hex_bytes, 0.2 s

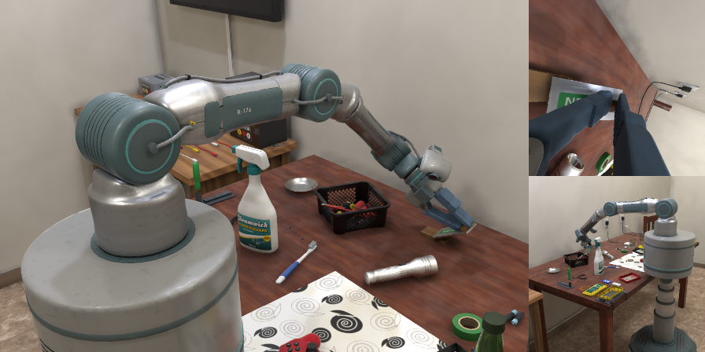R 452 708 1204, 67 60 -44, 44 -80 -41, 9. Base. Camera 780, -2 42 91, 100 5 0

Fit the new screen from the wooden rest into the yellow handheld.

7FE8017E27AC7F67E7EBF800800800
